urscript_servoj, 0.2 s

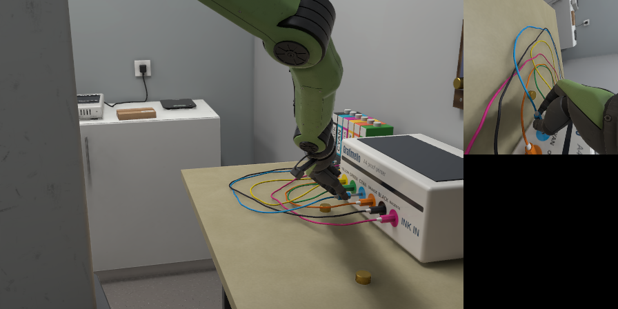R joints -32 57 62 -14 28, 214 -713 60, -19 -63 -75, 98 -10 -17, 4, tips 15 33 124, 16 59 126, 6 44 66, -10 42 59. Torso joints 881. Base. Camera -643 -54 461, 87 -40 -28, -42 -91 -1
servoj([-0.5634, 1.0009, 1.0763, -0.2389, 0.4825])
rq_move(244)
set_thumb([0.015, 0.033, 0.124])
set_index([0.016, 0.059, 0.126])
set_middle([0.006, 0.044, 0.066])
set_ring([-0.010, 0.042, 0.059])
set_torso([0.881])
set_base([0.000, 0.000, 0.0000])

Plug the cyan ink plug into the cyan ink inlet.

servoj([-0.5507, 0.9975, 1.0491, -0.2167, 0.4794])
rq_move(255)
set_thumb([0.016, 0.040, 0.122])
set_index([0.017, 0.052, 0.124])
set_base([0.000, 0.000, -0.0001])
